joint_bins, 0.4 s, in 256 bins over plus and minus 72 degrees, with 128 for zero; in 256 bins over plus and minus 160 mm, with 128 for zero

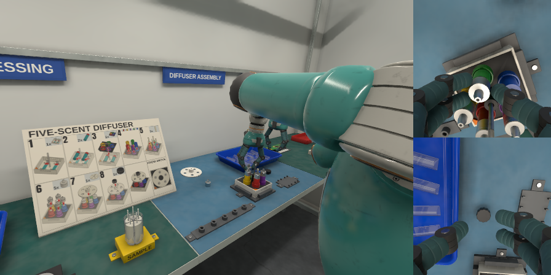R joints 87 70 -85 89 -82 76 28, 504 -321 131, 0 1 -100, -99 -13 0, 29, tips 0 -24 146, 12 22 147, -12 22 147. L joints 105 5 -95 53 -76 76 -50, 479 -113 94, 3 6 -100, -45 -89 -7, 20, tips 0 18 145, 12 -18 146, -12 -20 146. Torso joints 485. Base. Camera 2 522 436, 74 -61 -28, -63 -78 5

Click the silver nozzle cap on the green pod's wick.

128 128 128 128 128 128 128 59 128 128 128 128 128 128 128 128 128 131 130 130 130 129 130 128 48 128 128 129 128 128 129 128 129 128 128 128 128 128
